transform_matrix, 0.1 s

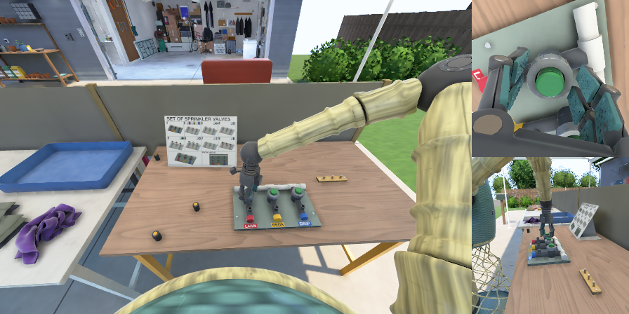R 566 -61 77, 0 0 -100, 84 -54 0, 61. Base. Head 0 41. Camera 135 -1 665, 76 -1 -65, -1 -100 0
matrix: 0.543 0.840 -0.001 0.566 0.840 -0.543 0.002 -0.061 0.001 -0.002 -1.000 0.077; gripper: 0.061
base: 0.000 0.000 0.000
head: -0.007 0.713

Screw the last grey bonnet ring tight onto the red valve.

matrix: 0.376 0.927 -0.002 0.566 0.927 -0.376 0.003 -0.060 0.002 -0.003 -1.000 0.077
